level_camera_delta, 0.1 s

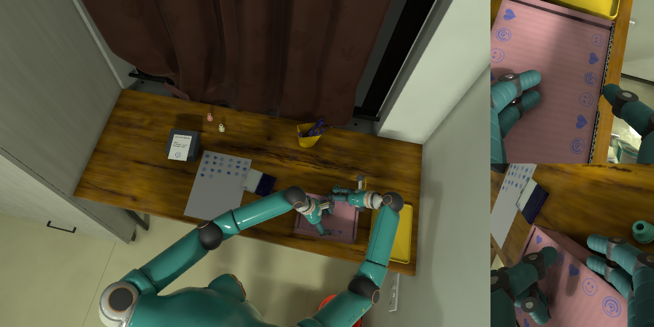R 271 1316 488, -67 64 37, 74 58 35, 29, tips 0 -24 145, 12 23 147, -12 22 146. L 243 1311 382, 57 82 -11, -6 -10 -99, 63, tips 0 40 146, 12 -39 146, -12 -40 147. Base. Camera 2242, -4 90 43, 100 4 0

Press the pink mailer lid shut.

R500500500500500500501t500500500i500499500m500500500 L501507498499500500498t500500500i500500500m500504500 B500500500
